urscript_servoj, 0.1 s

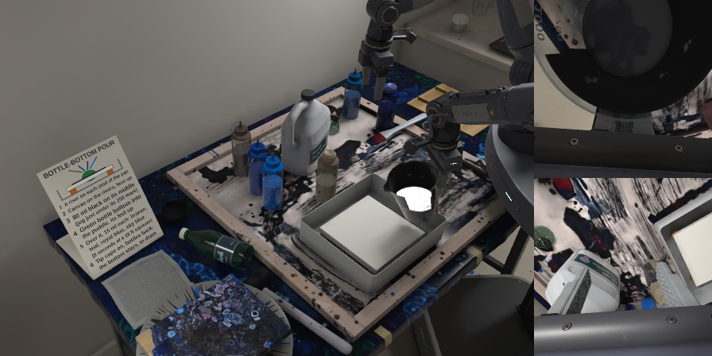R joints -6 28 1 85 -22 70 2, 506 -217 1092, 0 0 -100, -22 98 0, 74. L joints 2 44 36 110 -42 59 -109, 362 43 970, -16 -3 -99, 16 -99 0, 12. Torso joints 582. Base. Camera 836 1064 1854, -2 -76 -64, -100 3 0
servoj([-0.1001, 0.4838, 0.0129, 1.4865, -0.3754, 1.2294, 0.0286]) # right
rq_move(83) # right
servoj([0.0309, 0.7612, 0.6301, 1.9266, -0.7297, 1.0372, -1.9000]) # left
rq_move(228) # left
set_torso([0.582])
set_base([0.000, 0.000, 0.0000])

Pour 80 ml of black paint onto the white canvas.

servoj([-0.1004, 0.4831, 0.0128, 1.4879, -0.3757, 1.2288, 0.0291]) # right
servoj([0.0699, 0.8093, 0.6614, 1.8210, -0.6237, 1.1713, -2.0010]) # left
rq_move(255) # left
set_base([0.000, 0.000, 0.0005])
